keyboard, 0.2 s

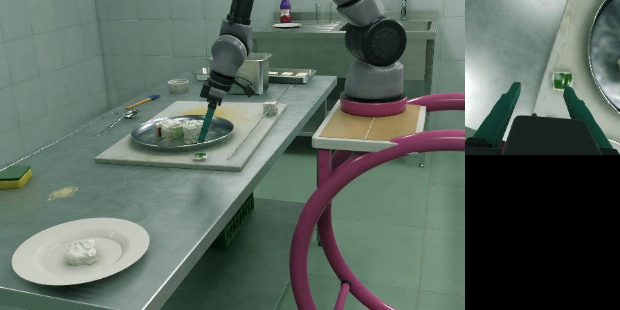R -102 467 1466, -36 93 2, 7 0 100, 62. Camera 1436, -2 34 94, 100 5 0

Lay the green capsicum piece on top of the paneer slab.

> d11 w24
